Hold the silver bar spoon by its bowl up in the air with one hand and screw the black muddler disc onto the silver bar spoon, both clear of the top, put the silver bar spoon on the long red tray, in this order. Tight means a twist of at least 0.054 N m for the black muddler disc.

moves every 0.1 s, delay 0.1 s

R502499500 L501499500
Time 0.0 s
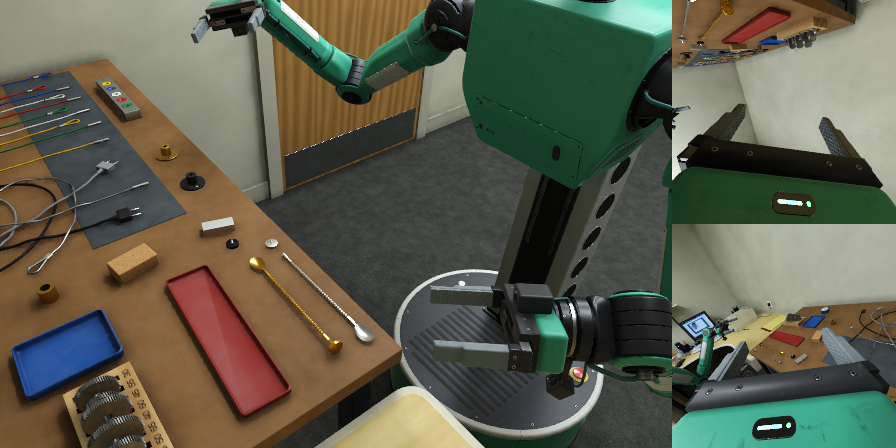C540 R443590505488507401403521513110e516649580 L526614344401507514484468407110e639675369

hold
L500499498499499501500
L499498496497497502500
L497497495495496503500e499500501
L494496494493494504500e498500500
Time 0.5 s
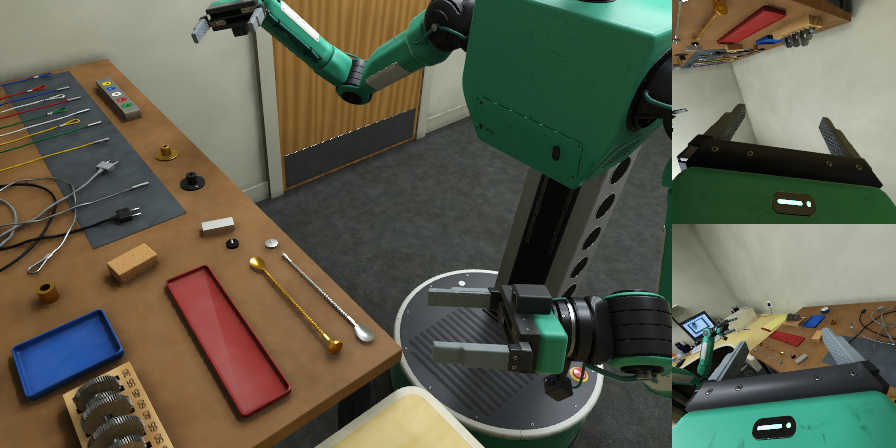C540 R444590505488507401403521513110e516649580 L525614343401506512486466407110e638676370

L493494491491493505500e497501501
L492492490488491506500e495501502
R501498500 L491490489486489507500e494501503
L491488490484489507500e493501503
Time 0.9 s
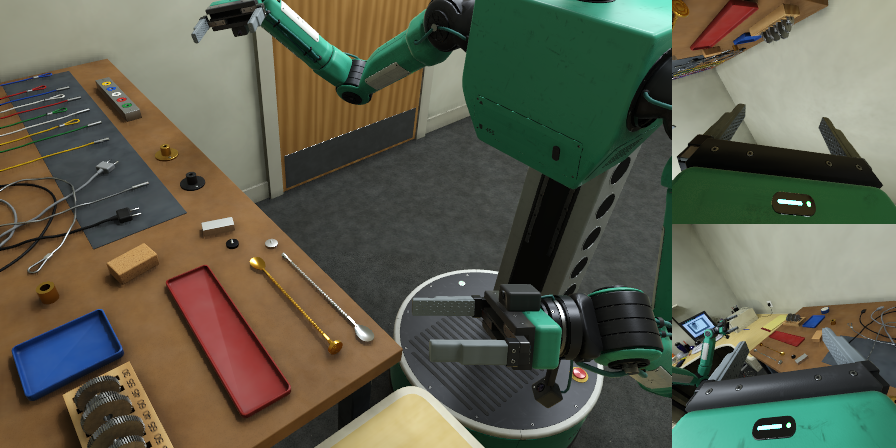C540 R444590505488507401403521513110e516649580 L521611339400498499501451413110e637676370

L491485490481488507500e492501502
L490483491478487508500e491501502
L489480494475486508500e489501501
L489477498473486508500e487499500
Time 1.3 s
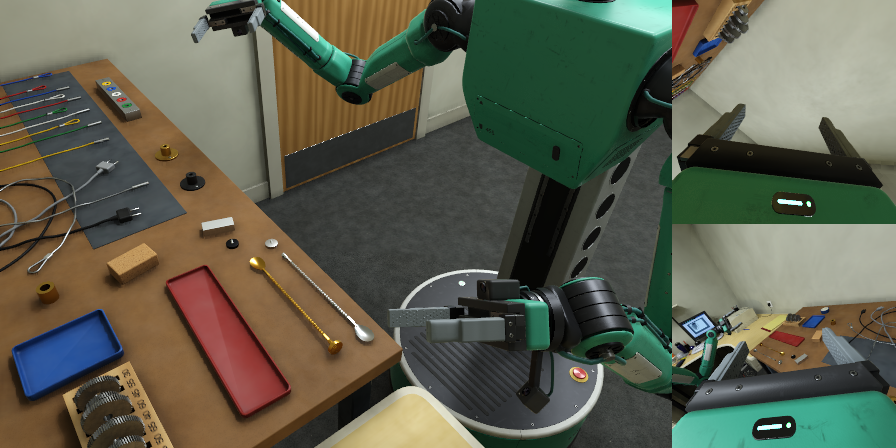C540 R443590505488507401403521513110e516649580 L516605335403484484523429434110e634676371

L488473502470486507500e484498499
L486471507468486507500e481497497
L485469513465486506500e479496495
L483466520462485506500e477494494
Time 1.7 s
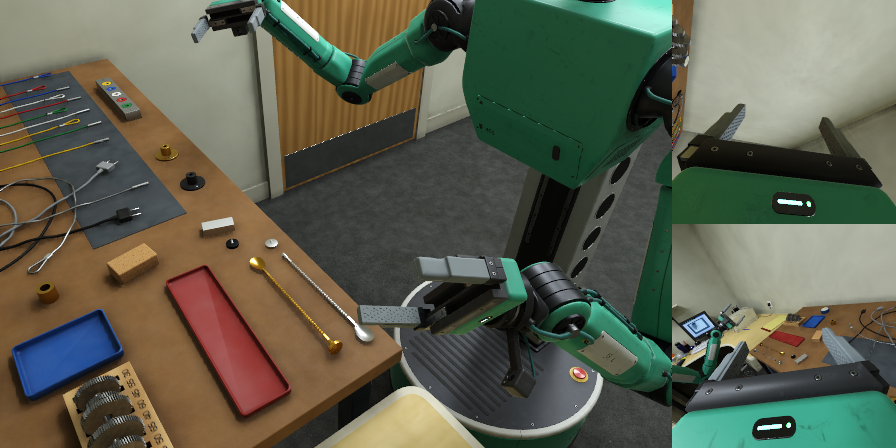C540 R443590505488507401403521513110e516649580 L511595336409467476539413471110e627676371

L482465527460485506500e475492493
L482465535459485506500e475490492
L482466542457485507500
L482467551454485508500
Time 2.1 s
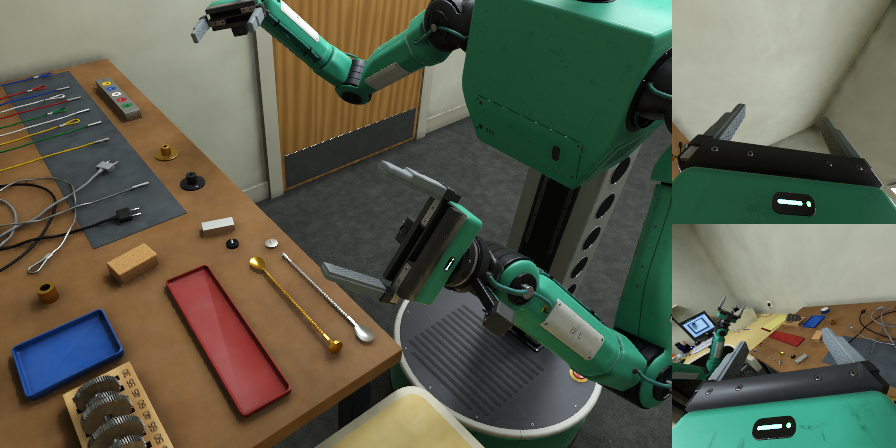C540 R443590505488507401403521513110e516649580 L503581347418446482547418533110e617672368

L482473559453486508500
L483478567452486509500
L483485572450487511500e474483490
L483493576449488512500e474483491
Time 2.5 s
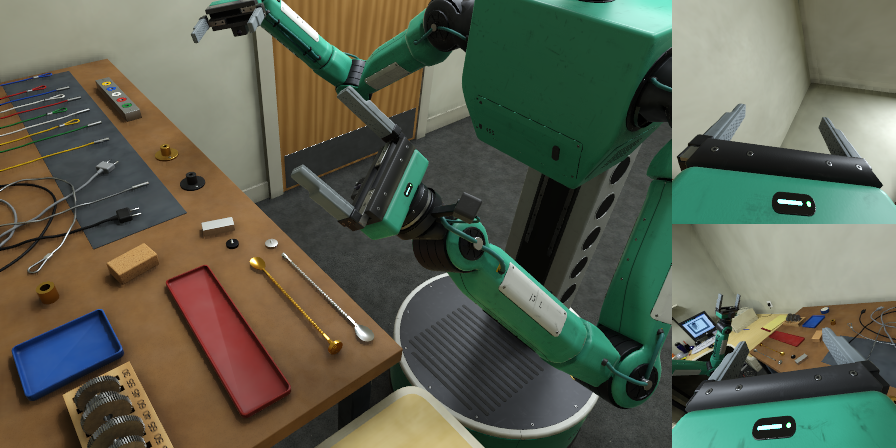C540 R443590505488507401403521513110e516649580 L494568376429431513539477589110e606667365

L484503578448489512500e474482491
L485513576449490513500e476481491
L485523573449491514500e477480492
L485531567449492514500e478479493
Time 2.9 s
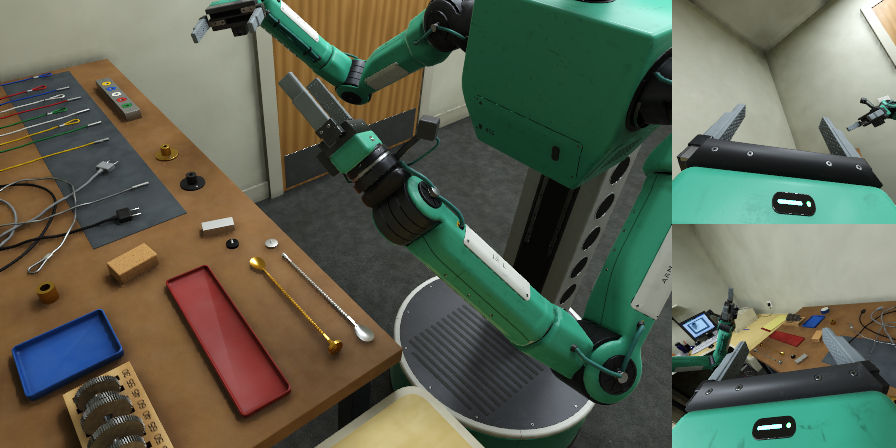C540 R443590505488507401403521513110e516649580 L486571410437443552520553582110e594660362

L485539560449493514500e478479493
L485544552450495514500e479478493
L484549542451496514500e479478493
L485550531453497513500e481479495
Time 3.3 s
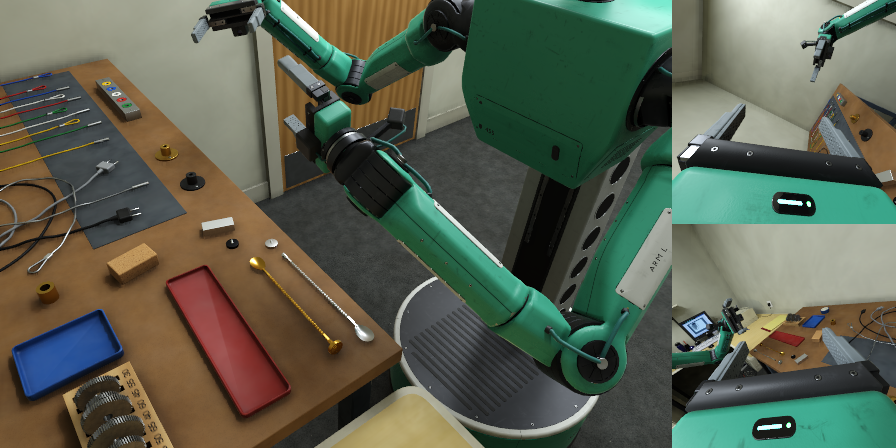C540 R443590505488507401403521513110e516649580 L479589435440478577496597524110e585651360

L484552522453497513500e482479496
L484549512455498512500e483479496
L484546503457499511500e484480497
L485541496460499510500e485481498
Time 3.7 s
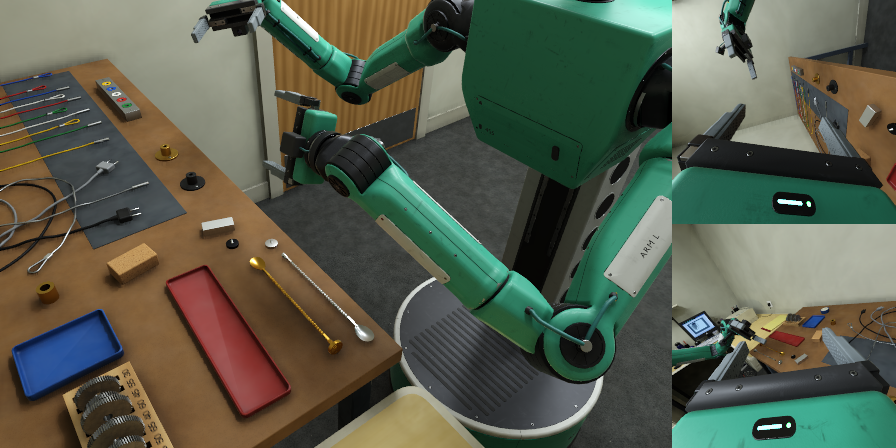C540 R443590506488507401403521513110e516649580 L472611443437520575477588458110e578643358

L485536491462499509500e486481499
L486530487465499507500e488483499
L487525483468499507500e489484499
L489520482472499506500e491486499
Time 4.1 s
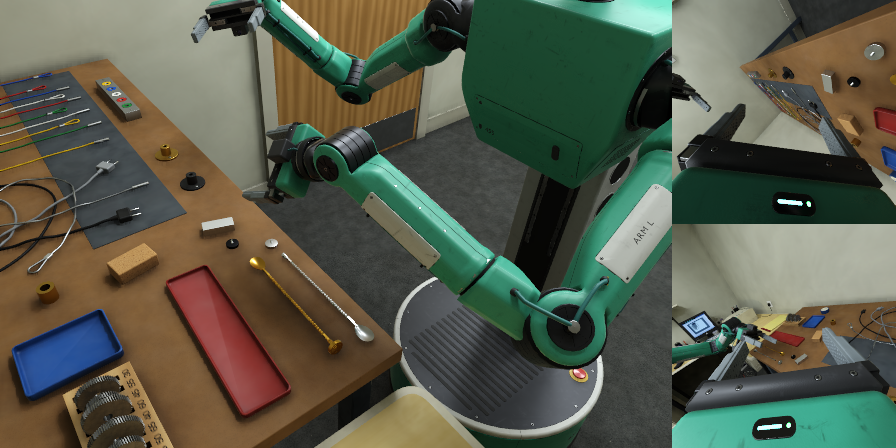C540 R443590505488507401403521513110e516649580 L465627439432548556468549419110e572635357

L490516482475499505500e492488500
L492512483478499504500e492490501
L493507485482500503500e493491501
L495505488485500502500e494492501
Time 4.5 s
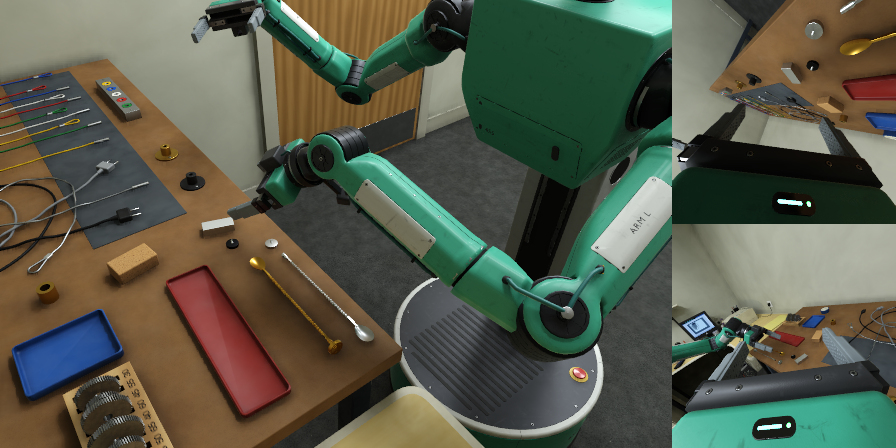C540 R443590505488507401403521513110e516649580 L460634431427559536467515407110e569630356

L497503491489499502500e496494501
L498501494493499502500e497497501
L500500496496500501500
hold
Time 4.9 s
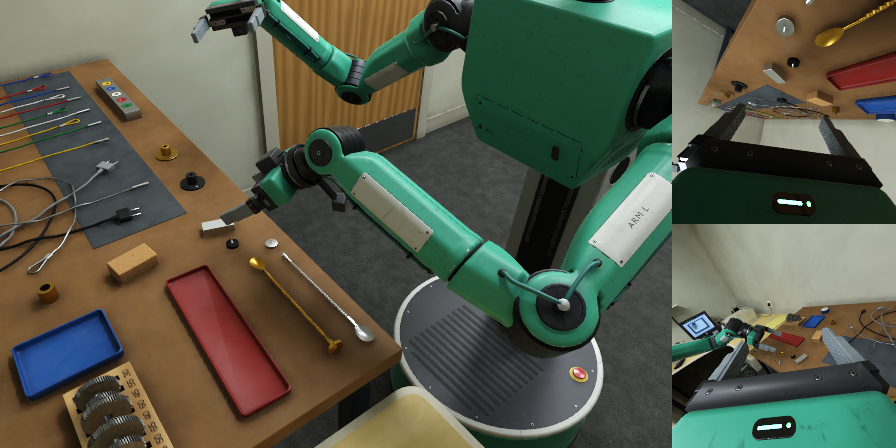C540 R443590505488507401403521513110e516649580 L458635428426561526467500406110e567627356

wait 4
L502498500
hold
L502498500
hold
hold
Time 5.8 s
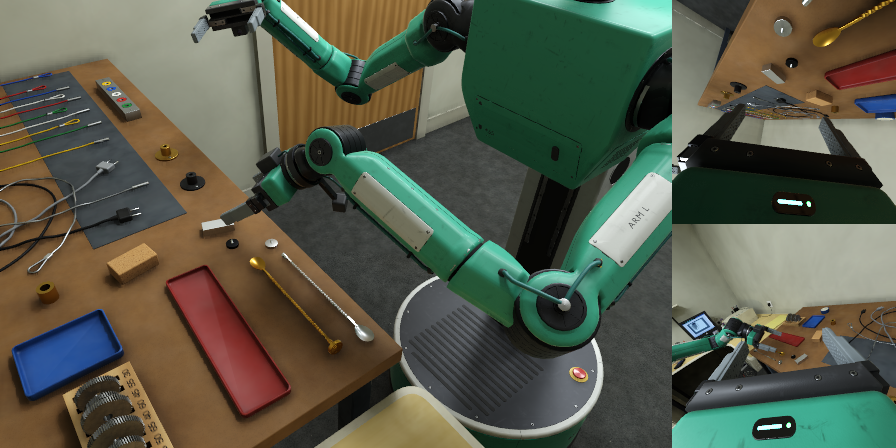C540 R443590505488507401403521513110e516649580 L458635428426562526467500406110e567627356

L500502500500500500460
L499507501500500500460
L496514502501500500460
L493519503501500500468
L490523504
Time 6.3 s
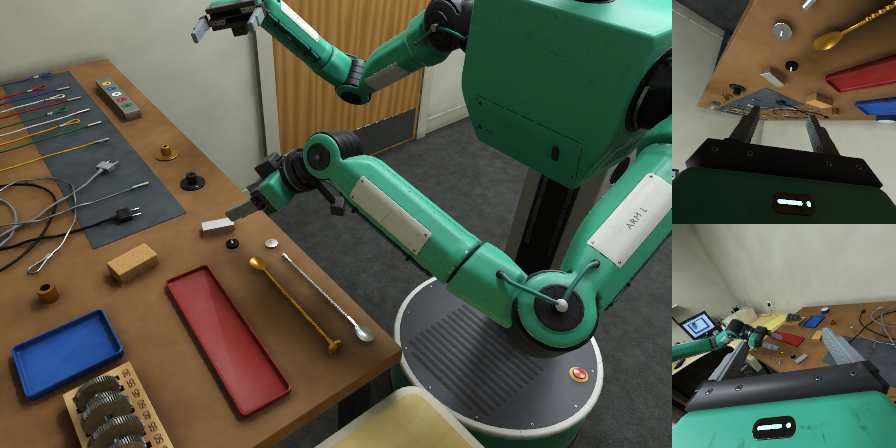C540 R443590505488507401403521513110e516649580 L457638428426562526467500406061e567629357

L488524505
L489522505
L491516503
L495510502
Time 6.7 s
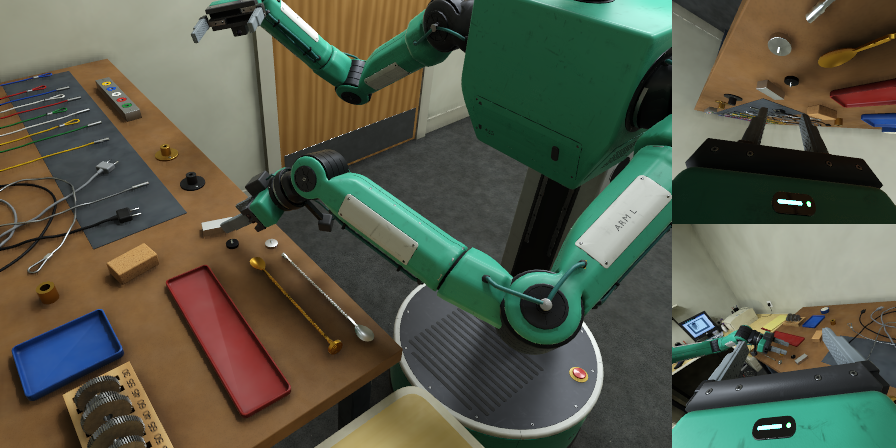C540 R443590506488507401403521513110e516649580 L452648430426562527467501406048e566633362

L498505502
L499502500
hold
hold
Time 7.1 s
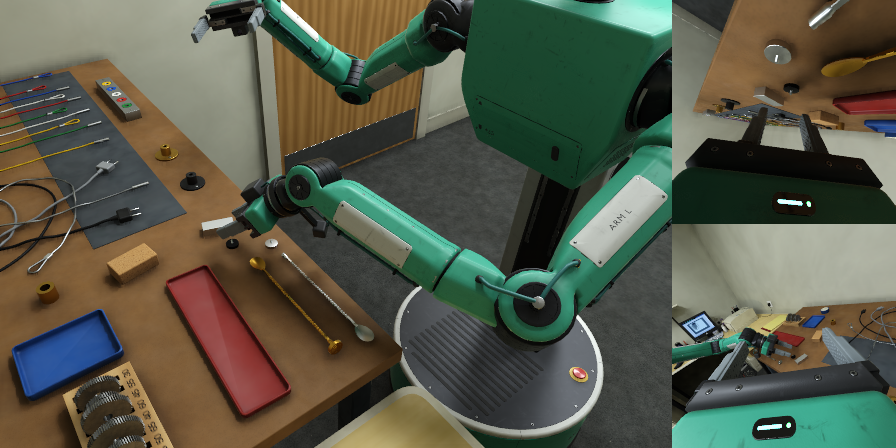C540 R443590505488507401403521513110e516649580 L450652431426562527467501406048e566634364

L502499500
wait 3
L501500499500500500487
L501501499
L501503499
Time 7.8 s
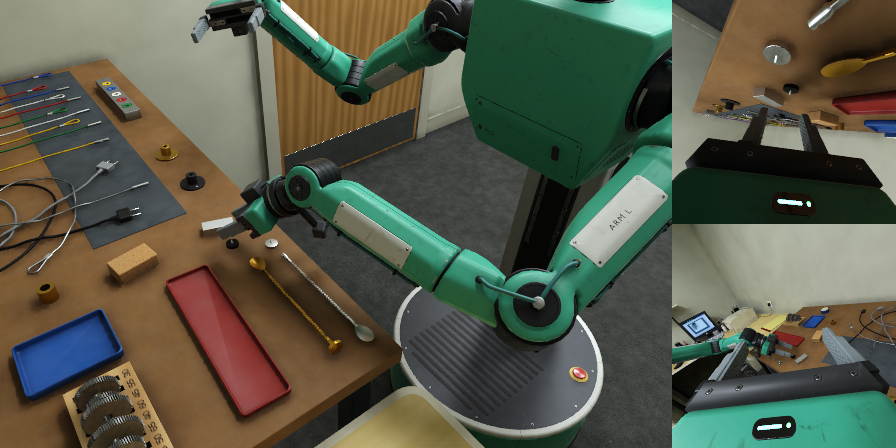C540 R443590505488507401403521513110e516649580 L450652431426562527467501406047e566634364

L500504499
L500504498
L500504498
L501504498
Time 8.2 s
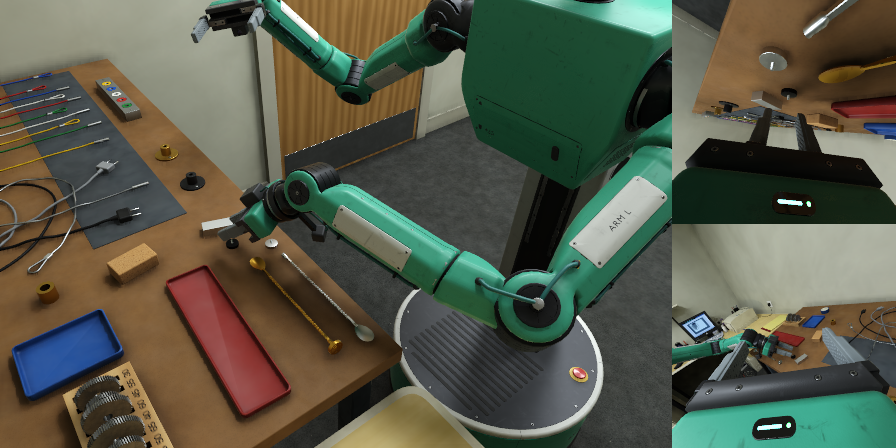C540 R443590505488507401403521513110e516649580 L449654430426562527467501406035e566635364

L501504499
L501504500
L501504500
L502504500
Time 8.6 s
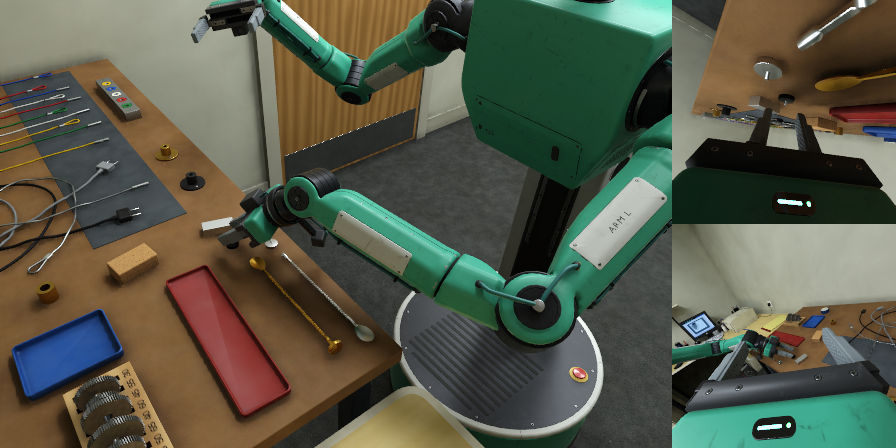C540 R443590505488507401403521513110e516649580 L449656430426562527467501406035e566636364

L502505500
L501505500
L501504500
L501504500
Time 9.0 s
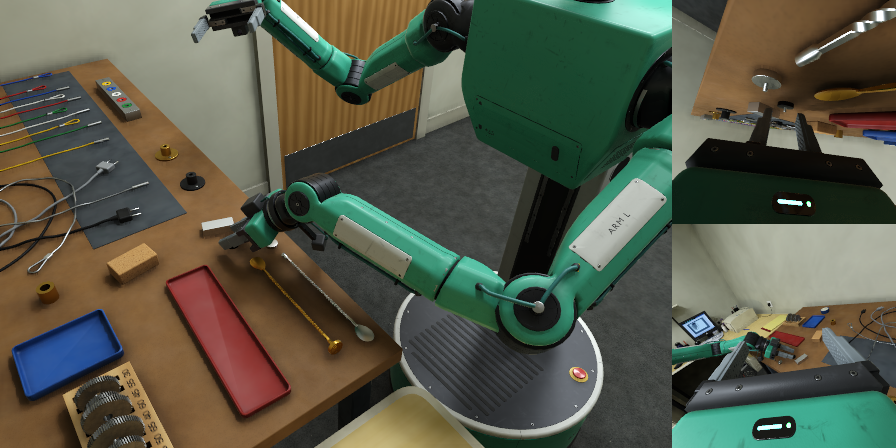C540 R443590505488507401403521513110e516649580 L449659430426562527467501406035e567637365

L501504500
L501503500
L502503500
L502503500
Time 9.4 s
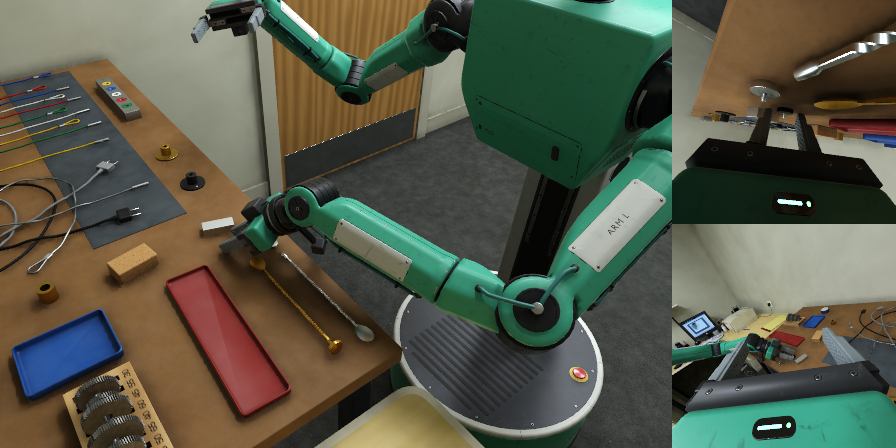C540 R443590505488507401403521513110e516649580 L449661430426562527467501406035e567638365

L501499500
hold
hold
hold
hold
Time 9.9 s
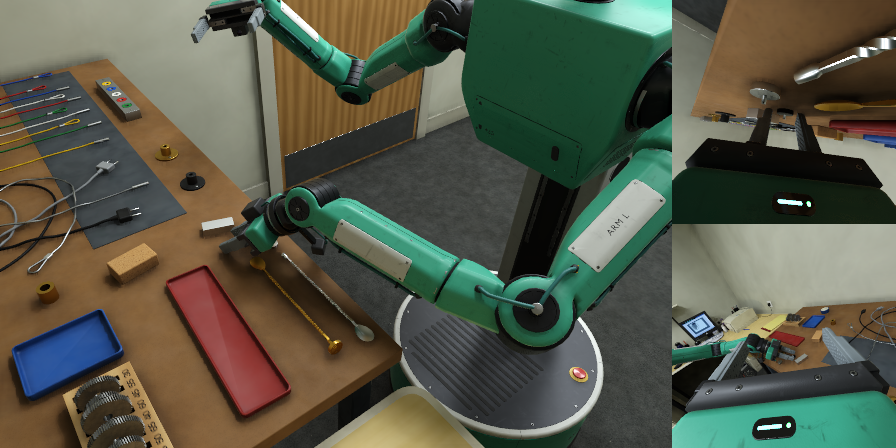C540 R443590505488507401403521513110e516649580 L449661430426562527467501406035e567638365

hold
L502499499
L503498499500500500465
hold
hold
L501499500
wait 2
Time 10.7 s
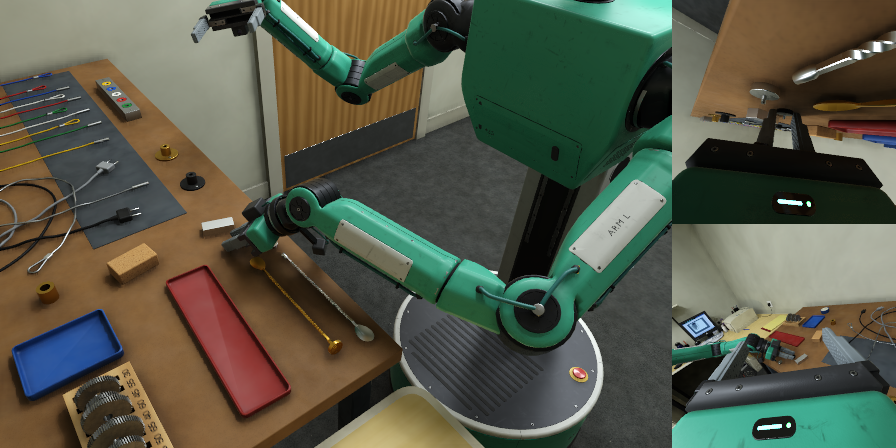C540 R443590505488507401403521513110e516649580 L449661430426562527467501406022e568638365

R503499495500499500460 L501495500
R504500489500498501460 L502490500
R506502479499497501460 L503482499501499501500
R509504469499496502460 L504475497503498501500
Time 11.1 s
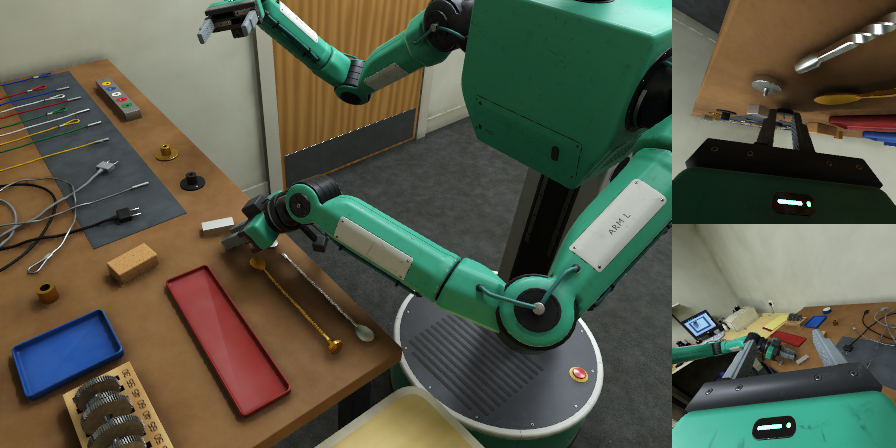C540 R444590503490507401403521512082e515649580 L449660430426562527467501406022e567638365

R512505460499494502476 L507469494507497501500
R513505454499493502500 L511466492512496501500
R513506451499493503500 L515466488518493501500
R514506450498493503500 L519467484522491502500
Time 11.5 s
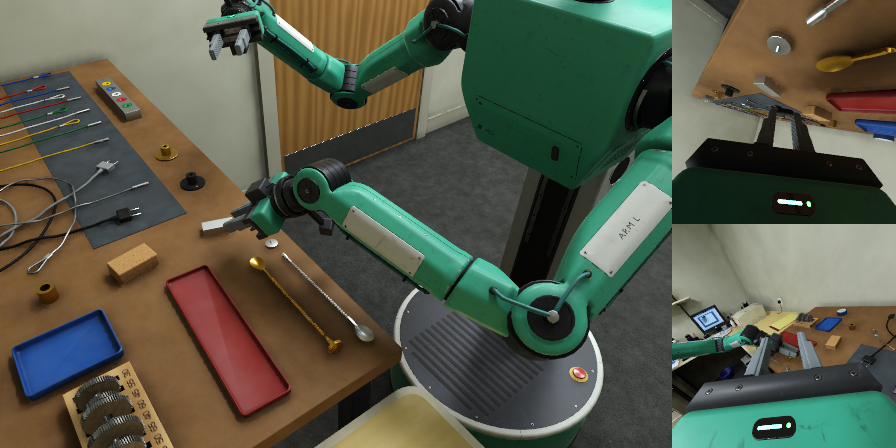C540 R448593484499505400402518502040e511650575 L453646427423557530472513405022e569636361

R514506451498493503500 L521468482524490503500
R514506451499493503500 L521469481524490503500
R514507451499492502500 L521471480525490502500e525519494
R513507451498492502500 L521472478525490502500
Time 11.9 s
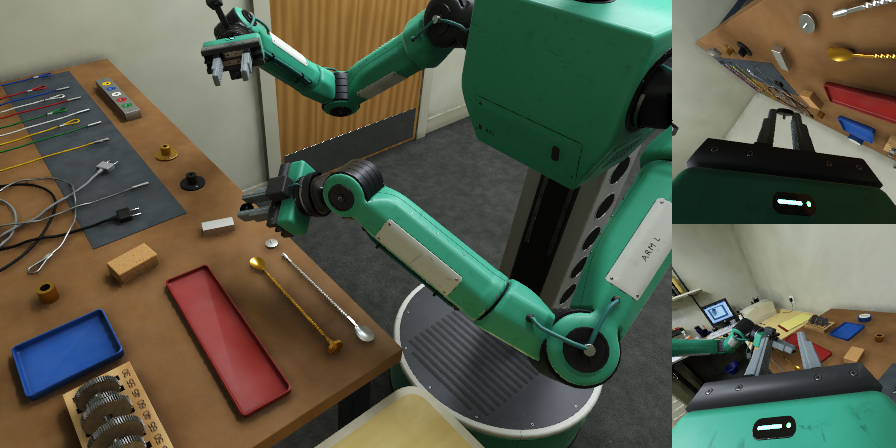C540 R453596465508504400401515492040e504651567 L460634420418544536484542411022e580644357

R513507451498493503500 L521474476525490503500
R514507451499493503500e486508461 L522475475525490503500
R514507451499493503500 L522477474525490503500
R513507451499493502500 L522479474525490503500
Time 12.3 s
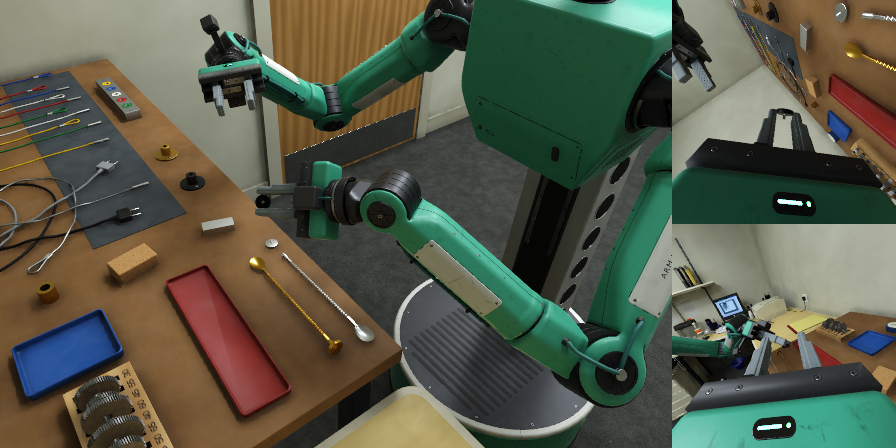C540 R458600442521502402403510479040e498654552 L470621409411526536495575434022e591654357

R513508451498492502500 L522481472525489503500
R513508451498492503500 L523482471525489502500e523522515
R514508452499493503500 L523485470525490502500e521521517
R514508452499493503500 L523487469524490503500e520521520
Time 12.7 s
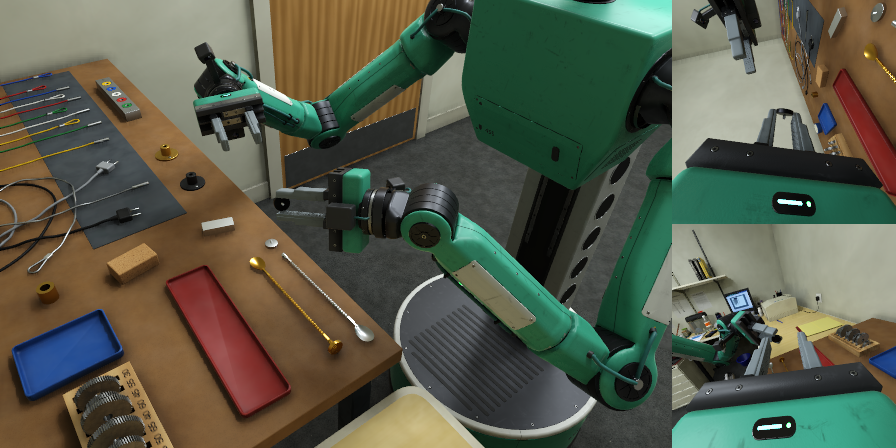C540 R463604421532500405406506468040e493656535 L479614396405511529501594466022e602664362

R514508452499492503500 L520490473522491503500e516519521
R513507453499493503500 L516491478518492502500e511514519
R511507460499494502500 L512494485512494501500e506510514
R509506467499495502500 L508496491507497501500e503506509
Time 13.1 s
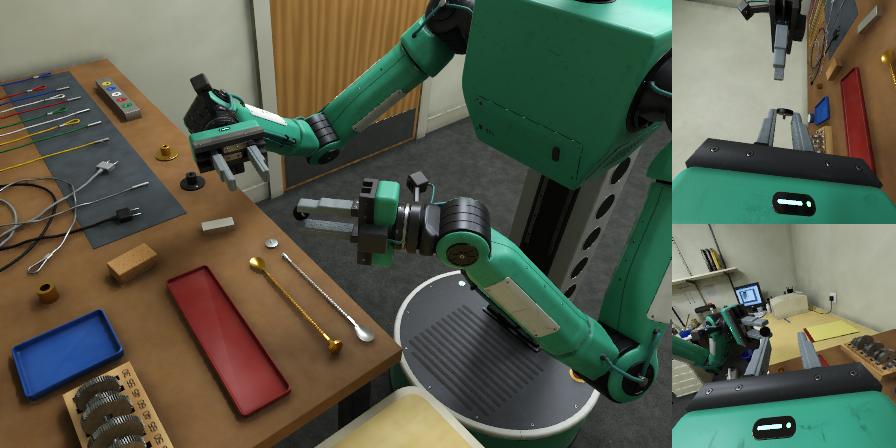C540 R468608400543500410410502457040e491656516 L487610385402501519500600495022e609672370

R507503477499497501500 L504498496504499501500e501503504
R505501487500498501500
R502500495
R501499499
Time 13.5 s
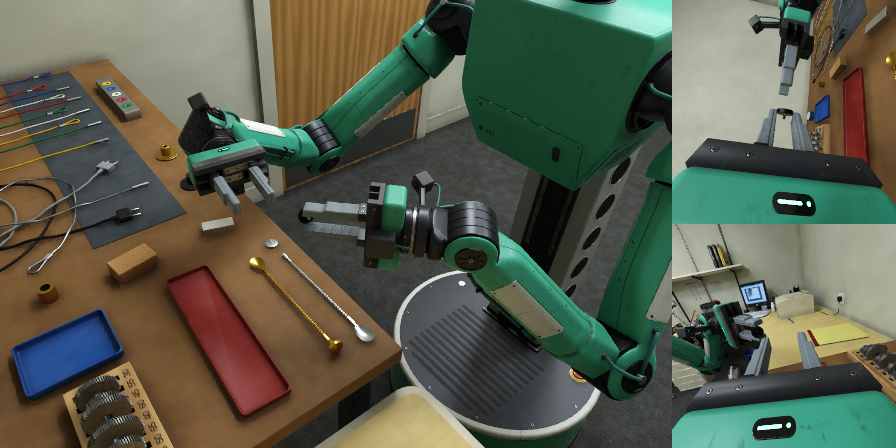C540 R470609391547500412412500453040e490655506 L488609383401500517500600500022e610673373

hold
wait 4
R501498501 L500499501
hold
hold
